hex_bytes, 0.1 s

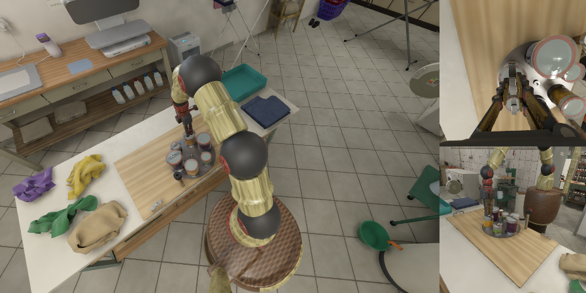R -193 865 630, 0 100 -1, 62 -1 -78, 17. Camera 1003, 0 85 52, 100 0 0

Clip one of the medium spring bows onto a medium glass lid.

7FF80F7F4800800800F03
